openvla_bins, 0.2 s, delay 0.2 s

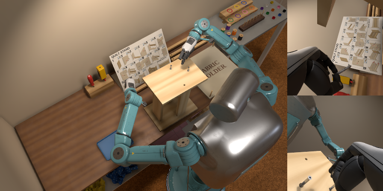R 212 -182 1419, -28 79 55, -54 34 -77, 0, tips 21 44 80, 17 48 125, 6 44 75. L -103 -46 1520, -39 15 91, -10 97 -21, 0, tips 18 -37 106, 19 -53 107, 7 -44 69. Base. Camera 2397, -2 -51 -86

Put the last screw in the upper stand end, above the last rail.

128 128 128 128 128 128 0 128 128 128 128 128 128 128 128 128 140 102 104 139 115 167 0 128 128 128 128 128 128 128 128 128 128 128 128
